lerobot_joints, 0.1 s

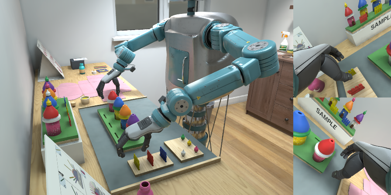R joints 68 29 -79 114 28 -90 79, 490 -77 91, 1 1 -100, 100 -1 1, 62, tips 15 8 124, 21 86 125, 4 85 125. L joints 86 75 -102 90 86 -21 21, 547 420 85, 12 -24 -96, -99 0 -12, 60, tips 16 -9 125, 21 -84 125, 4 -84 125. Torso joints 296. Base. Camera 753 1012 520, -37 -85 -37, -92 40 -1
{"right_j1.pos": 68.5, "right_j2.pos": 29.1, "right_j3.pos": -78.7, "right_j4.pos": 113.8, "right_j5.pos": 28.2, "right_j6.pos": -89.6, "right_j7.pos": 79.5, "right_grip.pos": 65, "right_thumb_x.pos": 15.1, "right_thumb_y.pos": 8.1, "right_thumb_z.pos": 124.5, "right_index_x.pos": 20.7, "right_index_y.pos": 85.6, "right_index_z.pos": 125.3, "right_middle_x.pos": 4.2, "right_middle_y.pos": 85.1, "right_middle_z.pos": 124.9, "left_j1.pos": 86.1, "left_j2.pos": 75.3, "left_j3.pos": -102.1, "left_j4.pos": 90.4, "left_j5.pos": 85.8, "left_j6.pos": -21.0, "left_j7.pos": 20.9, "left_grip.pos": 63, "left_thumb_x.pos": 15.7, "left_thumb_y.pos": -9.0, "left_thumb_z.pos": 124.6, "left_index_x.pos": 21.1, "left_index_y.pos": -84.2, "left_index_z.pos": 125.4, "left_middle_x.pos": 4.4, "left_middle_y.pos": -84.3, "left_middle_z.pos": 125.1, "t1.pos": 296.1, "forward.pos": 0.0, "left.pos": 0.0, "turn_left.pos": 0.0}

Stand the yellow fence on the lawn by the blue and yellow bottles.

{"right_j1.pos": 68.5, "right_j2.pos": 29.1, "right_j3.pos": -78.7, "right_j4.pos": 113.8, "right_j5.pos": 28.2, "right_j6.pos": -89.6, "right_j7.pos": 79.5, "right_grip.pos": 65, "right_thumb_x.pos": 15.9, "right_thumb_y.pos": 7.6, "right_thumb_z.pos": 123.7, "right_index_x.pos": 20.7, "right_index_y.pos": 85.6, "right_index_z.pos": 125.3, "right_middle_x.pos": 4.2, "right_middle_y.pos": 85.1, "right_middle_z.pos": 124.8, "left_j1.pos": 86.2, "left_j2.pos": 76.2, "left_j3.pos": -102.2, "left_j4.pos": 91.7, "left_j5.pos": 83.5, "left_j6.pos": -21.0, "left_j7.pos": 23.4, "left_grip.pos": 48, "left_thumb_x.pos": 14.7, "left_thumb_y.pos": -19.0, "left_thumb_z.pos": 124.6, "left_index_x.pos": 21.1, "left_index_y.pos": -76.2, "left_index_z.pos": 125.4, "left_middle_x.pos": 4.4, "left_middle_y.pos": -76.3, "left_middle_z.pos": 125.1, "t1.pos": 296.1, "forward.pos": 0.0, "left.pos": 0.0, "turn_left.pos": 0.0}
